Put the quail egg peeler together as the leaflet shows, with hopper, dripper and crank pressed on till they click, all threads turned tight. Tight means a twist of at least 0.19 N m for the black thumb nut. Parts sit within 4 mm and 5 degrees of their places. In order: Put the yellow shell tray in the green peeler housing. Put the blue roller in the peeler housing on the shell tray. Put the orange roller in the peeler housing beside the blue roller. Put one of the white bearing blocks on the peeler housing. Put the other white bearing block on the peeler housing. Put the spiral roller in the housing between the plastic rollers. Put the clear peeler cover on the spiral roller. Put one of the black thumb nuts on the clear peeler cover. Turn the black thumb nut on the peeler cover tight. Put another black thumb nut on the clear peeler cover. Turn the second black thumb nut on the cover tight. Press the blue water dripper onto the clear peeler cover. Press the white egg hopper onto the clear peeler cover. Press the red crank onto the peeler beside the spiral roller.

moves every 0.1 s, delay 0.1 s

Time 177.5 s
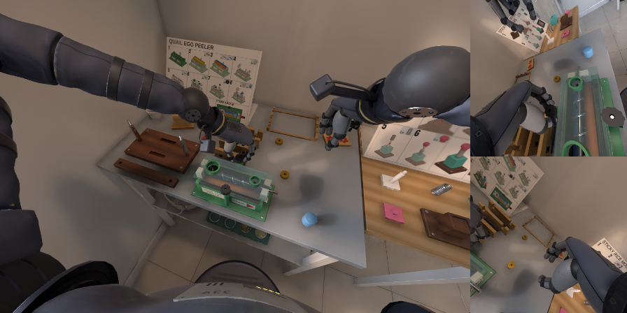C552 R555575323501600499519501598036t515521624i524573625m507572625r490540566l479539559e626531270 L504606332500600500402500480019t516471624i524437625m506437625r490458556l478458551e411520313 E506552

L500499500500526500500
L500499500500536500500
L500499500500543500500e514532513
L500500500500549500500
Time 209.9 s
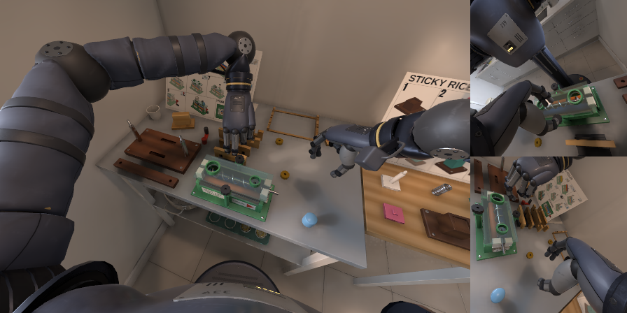C552 R555588312502600500454501589048t515516624i524578625m507578626r490540566l479539559e636543251 L497588332500600500496500600033t516478625i524429626m506429625r490460566l479461559e431536324 E506552

R500519482500470501500 L485479500499467500500
R500519483500470500500 L485479500499467500500
R500519484500471500500 L485479500500468500500
R500520483500471500500 L485479500500468500500e463487478
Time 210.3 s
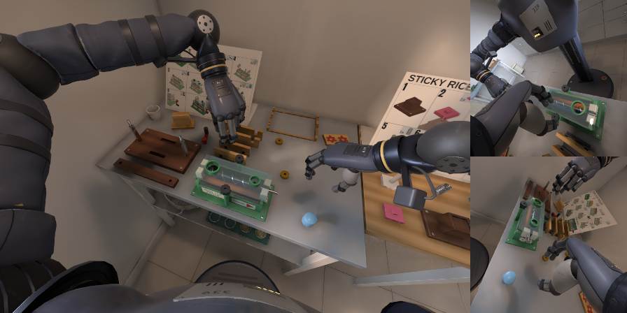C552 R555596304501600501421501561048t515516624i524578625m507578626r490540566l479539559e638547243 L491579332500600500450500586033t515478625i524429626m506429625r490460566l479461559e414532318 E506552

R500520482500470500500 L485479500500468500500e465486476
R500519482500470500500 L485479500500468500500e466488474
R500519483500470500500 L485479500500468500500e469489473
R500518484500472499500 L485479500500468499500e471489472
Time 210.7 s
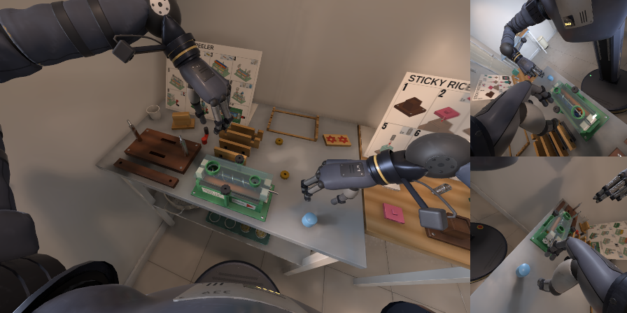C552 R555605297501600501402500522048t515516624i524578625m507578626r490540566l479539559e638550242 L484570332500600500415500553033t515478625i524429626m506429625r490460566l479461559e399527308 E506552

R500516486500475500500 L484481500500468500500
R500511490500483500500 L484484499500468500500
R501506495500492500500 L484488499500468500500
L485491500500467500500e481492472
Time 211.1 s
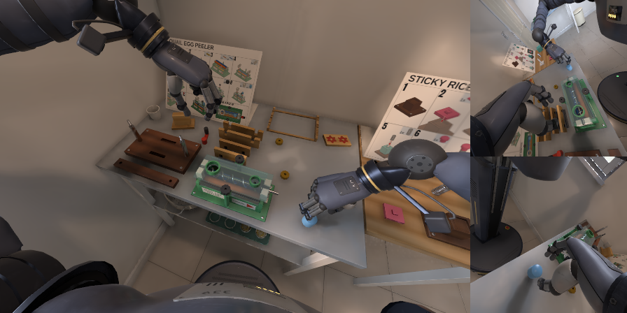C552 R555611291500600501401500486048t515516624i524578625m507578626r490540566l479539559e637551246 L478562332500600500400500508033t515478625i524429626m506429625r490460566l479461559e387523296 E506552

L486494500500467500500
L487496499500468500500
L487498499500468500500
L486499500500468500500e493493482
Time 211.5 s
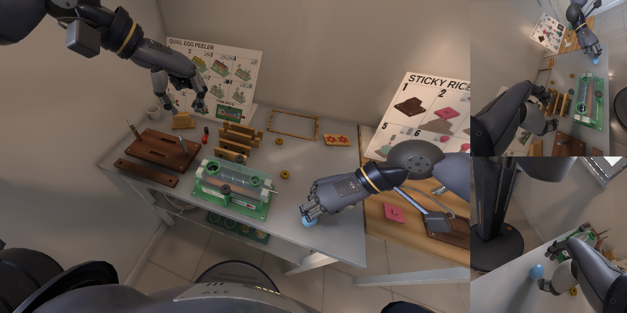C552 R555612291500600501401500485048t515516624i524578625m507578626r490540566l479539559e637551246 L471559332500600500408500460033t515478625i524429626m506429625r490460566l479461559e380520285 E506552

L486499500500467500500e495491484
L486499500500467500500e498490487
L486500500500467500500
L486500500499468501500
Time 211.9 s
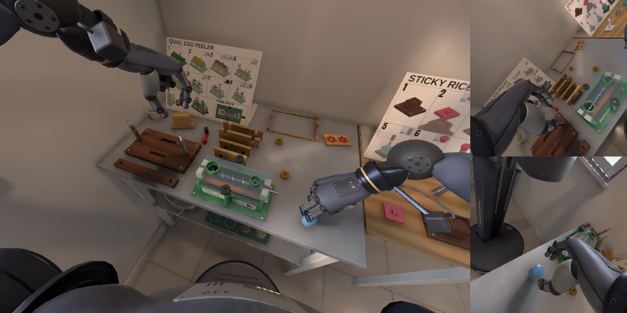C552 R555612291500600501401500485048t515516624i524578625m507578626r490540566l479539559e637551246 L465559332501600501438501422033t515478625i524429626m506429625r490460566l479461559e377517278 E506552

L486500500499468501500e504493502
L486500500500467500500
L486500500500467500500
L485500500500468501500
